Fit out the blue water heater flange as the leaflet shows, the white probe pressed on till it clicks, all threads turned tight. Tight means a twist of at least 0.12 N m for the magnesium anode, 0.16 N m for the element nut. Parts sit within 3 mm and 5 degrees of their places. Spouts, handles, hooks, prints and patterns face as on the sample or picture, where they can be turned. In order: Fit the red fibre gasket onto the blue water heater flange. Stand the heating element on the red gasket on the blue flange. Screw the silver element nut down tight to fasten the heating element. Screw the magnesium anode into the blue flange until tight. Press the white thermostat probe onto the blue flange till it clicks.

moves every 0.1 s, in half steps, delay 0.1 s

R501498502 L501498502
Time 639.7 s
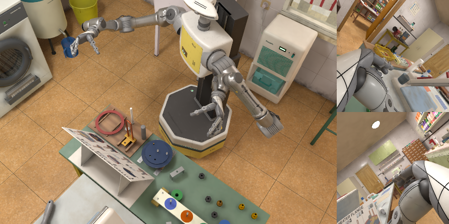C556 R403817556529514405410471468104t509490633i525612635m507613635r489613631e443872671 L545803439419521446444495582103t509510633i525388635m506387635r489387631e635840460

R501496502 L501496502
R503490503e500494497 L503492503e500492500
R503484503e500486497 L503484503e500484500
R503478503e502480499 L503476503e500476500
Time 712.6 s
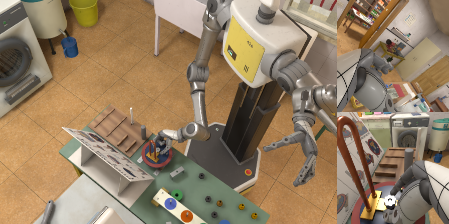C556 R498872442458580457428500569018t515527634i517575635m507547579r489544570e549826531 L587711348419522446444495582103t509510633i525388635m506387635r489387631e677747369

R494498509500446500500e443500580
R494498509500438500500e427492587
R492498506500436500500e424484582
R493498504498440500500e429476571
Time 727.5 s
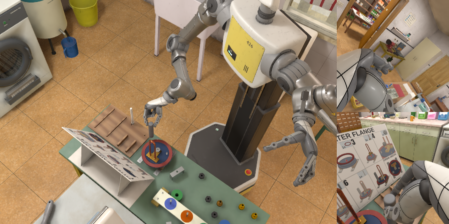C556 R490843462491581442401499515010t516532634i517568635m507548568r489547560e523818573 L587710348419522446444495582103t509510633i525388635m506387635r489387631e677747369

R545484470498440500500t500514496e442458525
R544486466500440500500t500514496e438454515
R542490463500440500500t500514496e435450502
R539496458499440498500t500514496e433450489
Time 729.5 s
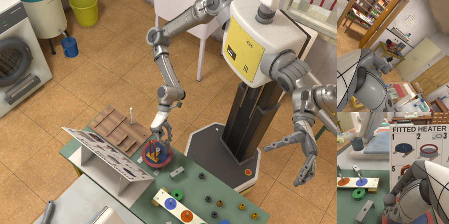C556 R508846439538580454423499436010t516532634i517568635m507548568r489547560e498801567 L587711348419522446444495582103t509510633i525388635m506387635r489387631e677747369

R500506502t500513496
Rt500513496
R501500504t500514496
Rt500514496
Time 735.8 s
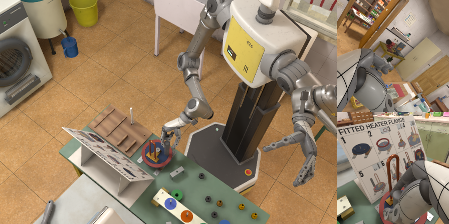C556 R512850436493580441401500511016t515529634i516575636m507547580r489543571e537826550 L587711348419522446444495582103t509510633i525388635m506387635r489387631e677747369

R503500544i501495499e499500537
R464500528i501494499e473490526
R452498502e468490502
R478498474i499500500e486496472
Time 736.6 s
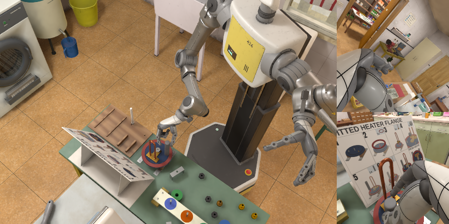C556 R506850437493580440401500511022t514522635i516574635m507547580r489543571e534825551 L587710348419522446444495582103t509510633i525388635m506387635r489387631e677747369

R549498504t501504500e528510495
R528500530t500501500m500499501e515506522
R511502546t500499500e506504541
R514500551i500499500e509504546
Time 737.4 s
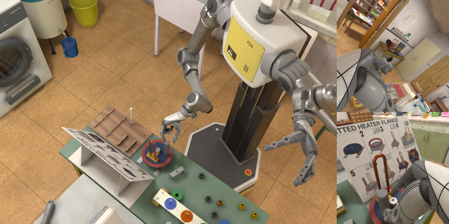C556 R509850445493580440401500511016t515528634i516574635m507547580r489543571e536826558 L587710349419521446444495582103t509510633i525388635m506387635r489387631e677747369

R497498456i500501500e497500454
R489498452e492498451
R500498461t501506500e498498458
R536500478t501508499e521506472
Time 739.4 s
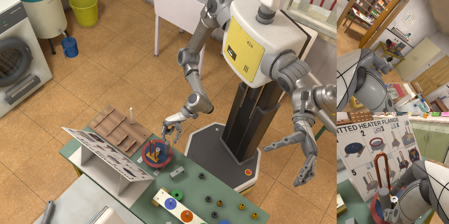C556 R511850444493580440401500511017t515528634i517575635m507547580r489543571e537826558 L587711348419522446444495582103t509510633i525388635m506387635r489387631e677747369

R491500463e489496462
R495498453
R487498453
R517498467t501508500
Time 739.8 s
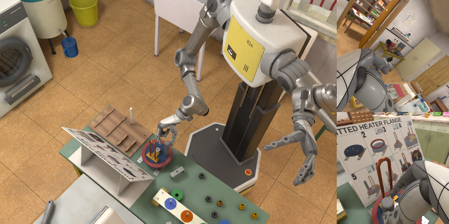C556 R506850439494580440401500511023t514521635i517574636m507547580r489543571e534825552 L587710349419522446444495582103t509510633i525388635m506387635r489387631e677747369

R550498488498500500500t501507500
R541498518t500502500e518508511
R514502543
R508500551t500499500
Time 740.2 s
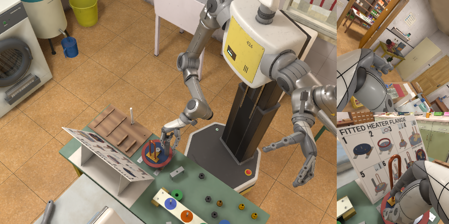C556 R512850435494580440401500511015t515529634i517574636m507547580r489543571e537826549 L587711348419522446444495582103t509510633i525388635m506387635r489387631e677747369

R513500549t500499500i499497499
R485500535i499494499
R452498517i500495499e469488515
R465498493i500499500e473490491
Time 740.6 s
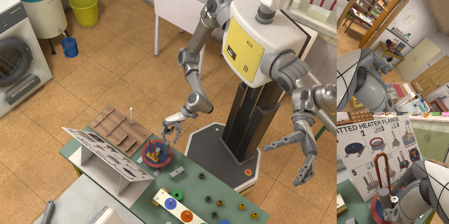C556 R511850444494580440401500511016t515528634i516574636m507547580r489543571e537826558 L587710349419522446444495582103t509510633i525388635m506387635r489387631e677747369

R500498475500494500500e487496476
R513498474500470500500e462486503
R507498481500446500500e426468531
R499498496500458500500e440470532
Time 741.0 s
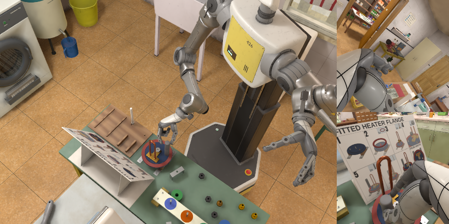C556 R508850440499580440400500502017t515527634i516573636m507547580r489543571e531824557 L587711348419522446444495582103t509510633i525388635m506387635r489387631e677747369

hold
hold
R503496503
Rt501502500i500498500
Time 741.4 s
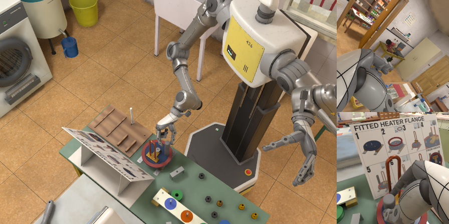C556 R508851440510580441401500484016t515528634i516573636m507547580r489543571e524820561 L586710349419522446444495582103t509510633i525388635m506387635r489387631e677747369

R502498500t501505500i500495500
R500498500500498502500t501505500
Rt501505500i500494500
Rt500499500i500494500
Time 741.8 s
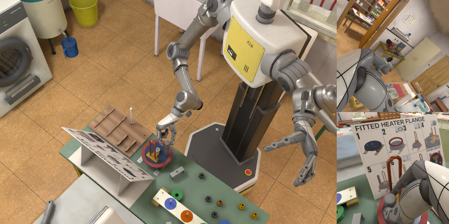C556 R509850439510580441401500483012t515530635i517570636m507547580r489543571e523820561 L587711348419522446444495582103t509510633i525388635m506387635r489387631e677747369

Ri500496500
Rt501512497i501490497m500500499r500500499
Rt503524492i504481492m500500496r500500497
R501498502498502500500t504532488i505473488
R503498503498516500500t503530489r500500497
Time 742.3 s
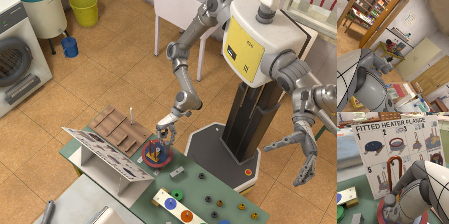C556 R508850439510580441402500483010t515531634i517567636m507547579r489543570e523820561 L587711348419522446444495582103t509510633i525388635m506387635r489387631e677747369

R505498503500532500500t503529489m500500497r500500497
R506496501500542500500t503529489m500500497r500500497e559528453
R506496501500550500500t503529489m500500497r500500497
R506496501500554502500t503528490i502473488m500500497r500501497
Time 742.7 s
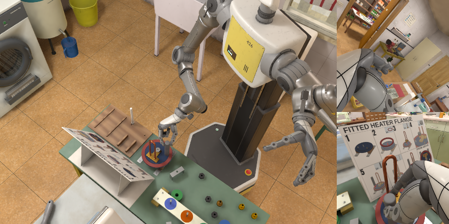C556 R509850439499580440400500502008t516532634i519567636m507547574r489543566e532824556 L587710348419522446443495582103t509510633i525388635m506387635r489387631e677747369

R508496500500554502500t503529489m500500497r500501497e567516430
R506496500500552502500t504529489m500500497r500501497e557508430
R504496499500548500500t504528490m500500497r500501498
R504496499500540500500t504528490m500501497
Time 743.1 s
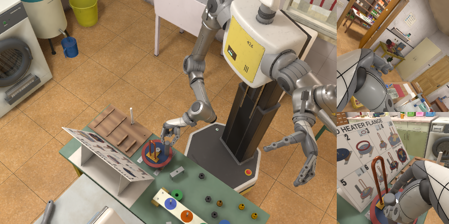C556 R509851439477580444408500539008t516533634i521567636m507547571r489544562e546828543 L587710348419522446443495582103t509510633i525388635m506387635r489387631e677747369

R504496499500530502500t505528490r500502499e516494452
R502496500500518502500
hold
hold
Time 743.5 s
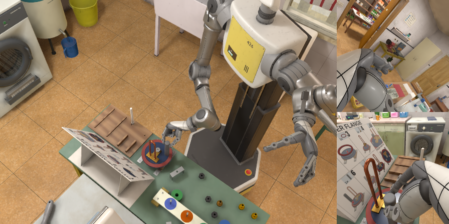C556 R510851439465580451419500558008t516533634i521567636m507548568r489546561e551828534 L587711348419522446444495582103t509510633i525388635m506387635r489387631e677746369

hold
Rt504521493i500477490
Rt501507498i499492498
Rt500499500i501500500
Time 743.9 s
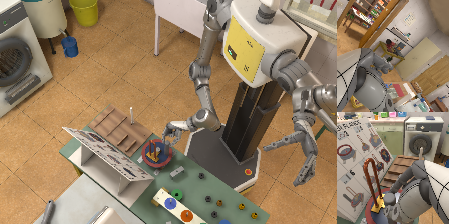C556 R510851439465580451419500559009t516533634i520567636m507548568r489546561e552828534 L587710348419522446444495582103t509510633i525388635m506387635r489387631e677746369

Ri501501500
hold
Rt500500499i500501500
Rt499498500i500502500
Rt499495500i499506500m500499504r500499503
Ri497505499m500499507r500498506
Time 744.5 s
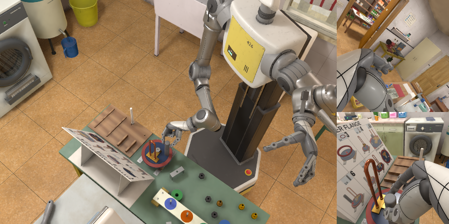C556 R509850439465580451419500559013t515530634i521570636m507548568r489546561e551828534 L587711348419522446444495582103t509510633i525388635m506387635r489387631e677747369

Rt500498500m500498508r500497507
R501498502i497501499m500500507r500498507
Ri498500500m500500505r500499505
R500498502500496500500m500501504
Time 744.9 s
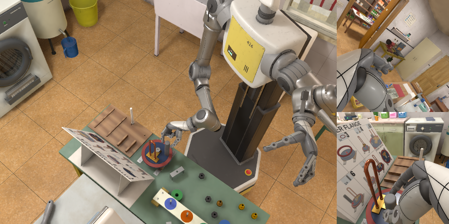C556 R509850439465580451419500559018t515526634i518575635m507546576r489543568e552828534 L587711348419522446444495582103t509510633i525388635m506387635r489387631e677747369

R497498503500478500500
R494498507500456500500i499500500r500500501e448500561
R494498507500440500500e424494582
R492498506500434500500e415484586
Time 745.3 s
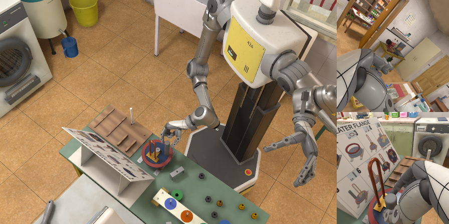C556 R509850439473580446411500545018t515527634i517575635m507547580r489543571e546828540 L587711348419522446444495582103t509510633i525388635m506387635r489387631e677747369

R493498504498440500500e422478573
R495498503498452500500
R500498502500472500500
hold
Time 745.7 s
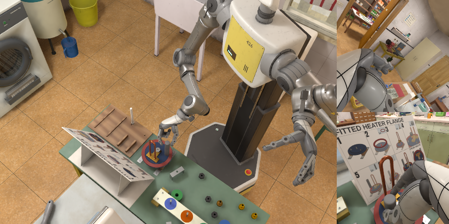C556 R509850439497580440400500505018t515527634i516575635m507547580r489543571e531824555 L587710349419522446444495582103t509510633i525388635m506387635r489387631e677747369

R501496502
R500496502498500500500
R499498504
hold
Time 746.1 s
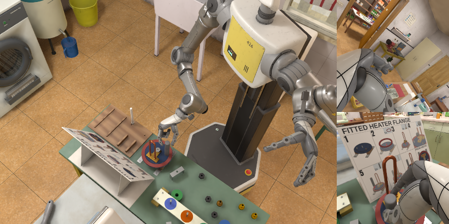C556 R509850439500580440400500500018t515527634i516575635m507547580r489543571e529823556 L587711348419522446444495582103t509510633i525388635m506387635r489387631e677747369

hold
hold
Rt500503500i500497500
Rt501504500i500495500
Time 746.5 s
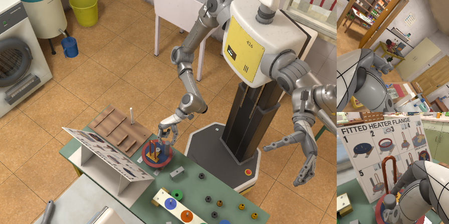C556 R509850439500580440400500500018t515527634i516575635m507547580r489543571e529823557 L587711348419522446444495582103t509510633i525388635m506387635r489387631e677747369

hold
Rt500503500i500495500
Rt500499500i500495500
Ri501495500
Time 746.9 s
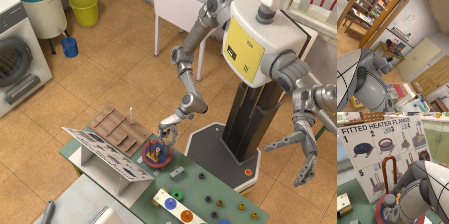C556 R509850439500580440400500500012t515530634i516570635m507547580r489543571e529823557 L587711348419522446444495582103t509510633i525388635m506387635r489387631e677747369

Rt500499500i500499500
R501500502500502500500t501511498i502490497m500500499r500500499
R503500503500516500500t502522494i503480492m500500496r500500497
R505498503500532500500t503529490i505473488e543516461
R508498502500544500500t502527490i504474489r500500497
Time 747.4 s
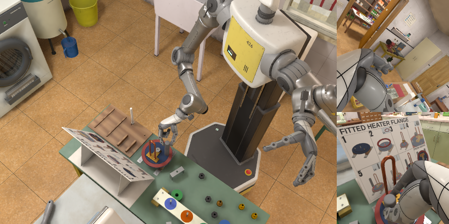C556 R509850439497580440400500505010t515531634i517567635m507547579r489543570e531824555 L587710348419522446444495582103t509510633i525388635m506387635r489387631e677747369

R510498500500550500500t503528490m500500497r500500497
R508498500500552500500t503527490m500500497r500500497e563512429
R506496500500548502500t503526491i500473488m500500497r500500497e551504428
R503494497501542502500t503525491i498472487m500500497r500501497
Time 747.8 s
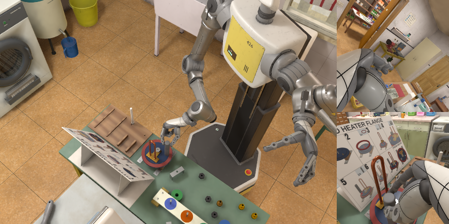C556 R510851440477580444408501539008t516533633i524567636m507547575r489543566e544828543 L587710348419522446443495582103t509510633i525388635m506387635r489387631e677747369

R502496499501532502500t503525491m500500497r500501497
R503498503500518500500t503526491i505474489m500500497r500501497
R503498503t503527491m500500497
Rt503527491i505473489m500501497r500501498
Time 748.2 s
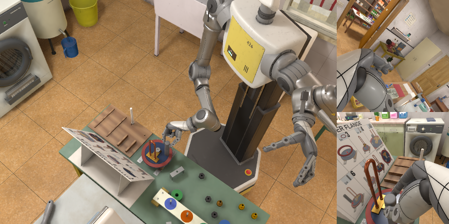C556 R509850439464580452419500559009t516532634i517567635m507547571r489544563e552828534 L587711348419522446443495582103t509510633i525388635m506387635r489387631e677746369

Rt503527491
Rt502520493i503479492
Rt501507498i501493498m500499501
Rt500499500i500501500r500499501
hold
Rt500499500
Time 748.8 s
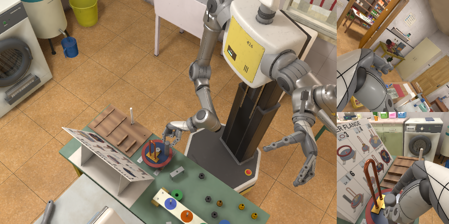C556 R509850439464580452419500559010t515531634i517568635m507548569r489545561e552828533 L587711348419522446444495582103t509510633i525388635m506387635r489387631e677747369

Rt500499500i500500499
Rt500497500i500502500
Rt499496500i500505500m500500502r500500503
Ri500506500m500500505r500499506
Ri500503500m500499508r500499506
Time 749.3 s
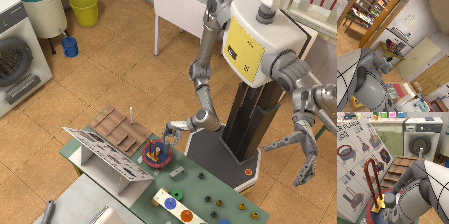C556 R510850439465580452419500559016t515527634i517573635m507547570r489544563e552828533 L587711348419522446444495582103t509510633i525388635m506387635r489387631e677747369

Rm500500507r500499506
Rm500500506r500500504
R500498502500498500500m500500502
R497498503500480500500m499500502
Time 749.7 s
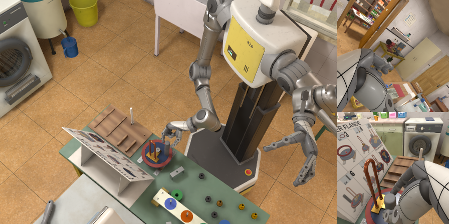C556 R510850439465580452419500559018t515526634i517575635m507547579r489543570e552828533 L587711348419522446444495582103t509510633i525388635m506387635r489387631e677747369

R497498505500460500500r500500501e453500556
R494498509500442500500t500501500
R492498508498434500500e418486587
R491498504498434500500e412478581
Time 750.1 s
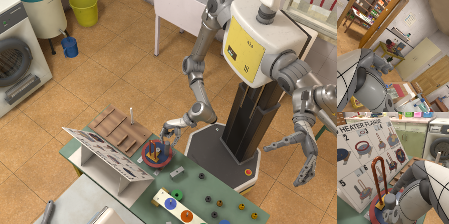C556 R509850439481580443405500531018t515526634i517575635m506547580r489543571e544827543 L587711348419522446444495582103t509510633i525388635m506387635r489387631e677746369

R493498502498438500500e415470569
R496496501500448500500
R497496503500460500500
R497498503498476500500
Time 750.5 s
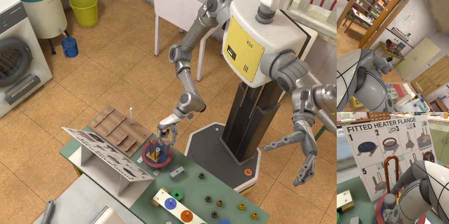C556 R509850439505580441400500490017t515527634i517575635m506547580r489543571e527822558 L587710348419522446444495582103t509510633i525388635m506387635r489387631e677747369

hold
hold
hold
R501498502t500501500i499499500
Rt501504500i500495500
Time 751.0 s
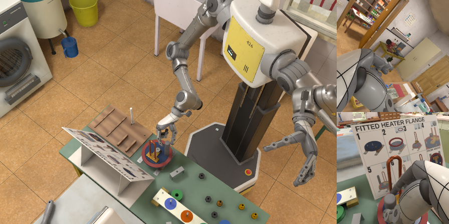C556 R509850439510580441401500483017t515527634i517575635m506547580r489543571e523820561 L587711348419522446444495582103t509510633i525388635m506387635r489387631e677747369

hold
R501498504t501504500i500495500
Rt500501500i500495500
Rt500499500i500495500
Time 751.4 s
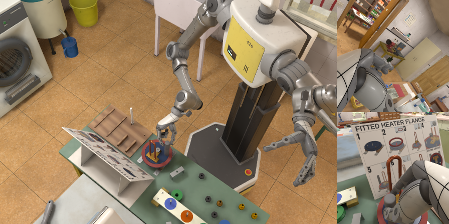C556 R509850439510580441401500483012t515530634i517570636m506547580r489543571e523820561 L587711348419522446444495582103t509510633i525388635m506387635r489387631e677747369

Rt500501500i500498500
R501498502500502500500t501512497i501489496m500500499r500500498
R503498503500516500500t502522493i503479492m500500497r500500497e517510484
R505498503500530500500t503528490i505473488r500500497
R508498502500542500500t503527490m500500496r500500497
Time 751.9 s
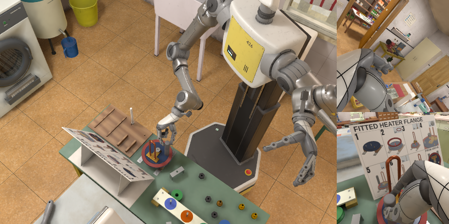C556 R509850439507580440401500488009t515531634i517567635m506547579r489543570e524821560 L587711348419522446444495582103t509510633i525388635m506387635r489387631e677747369

R508496502500550500500t503527490i504473488m500500497r500500497e570528443
R508496500500554500500t502526490m501500497r500500497e568522435
R506496500500552502500t503526491m501500497r500500497
R508496500500550502500t503527490i504474489m500500497r500501497
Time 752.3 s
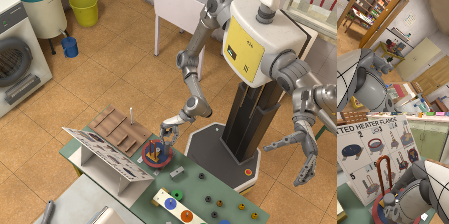C556 R509850440487580441402501522008t516533634i517567635m507547575r489543566e538826550 L587710348419522446443495582103t509510633i525388635m506387635r489387631e677747369

R508496502500548500500t503527490i505474489m500500497r500501497
R506498501500540500500t503527490m500500497r500501497
R506498501500532500500t503527490m500500497r500501498e527496451
R504496501500518500500t503527490m500501497r500501498
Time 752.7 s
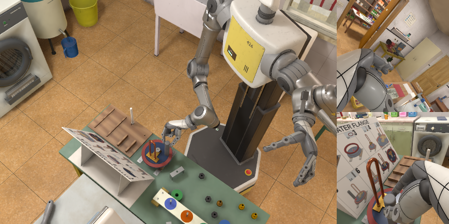C556 R509850439469580449415500553009t516532634i517567635m507547571r489544562e550828537 L587711348419522446443495582103t509510633i525388635m506387635r489387631e677747369

Rt503527490r500501499
Rt503527490m500501499r499502499
Rt503527490m500501499
Rt503527490
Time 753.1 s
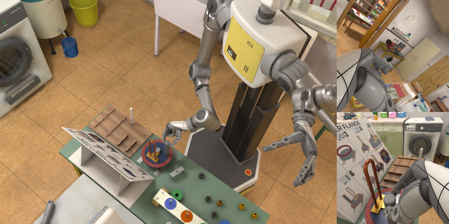C556 R510850439465580451419500559009t516532634i517567635m507548568r489546560e551827534 L587710348419522446444495582103t509510633i525388635m506387635r489387631e677746369

Rt503527490
Rt503527490
Rt503527490
Rt503527490
Rt503527490
Rt503527490
Rt503527490
Rt501514496i502486496
Rt500499500i500499500
Ri500501500
hold
Rt500500499i500500499
Rt500499500i500500499
